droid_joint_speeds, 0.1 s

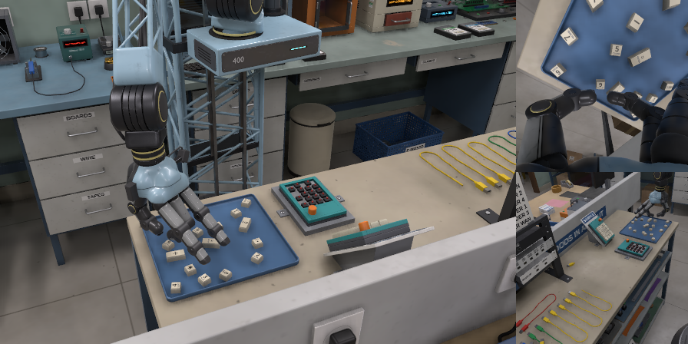R joints 55 46 16 101 -12 33 -60, 578 -454 42, 8 4 -100, 90 43 9, 16, tips 0 -21 157, 30 125 157, 0 18 160, -30 125 157. Torso joints 563. Camera 1317 -691 686, -71 44 -55, 52 86 1

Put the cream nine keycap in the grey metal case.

[-0.02, 0.03, -0.02, 0.02, -0.01, -0.06, 0.02, 0.90, 0.000, 0.000, 0.000, 0.000, 0.000, 0.000, 0.000, 0.000, 0.000, 0.000, 0.000, 0.000, -0.001]
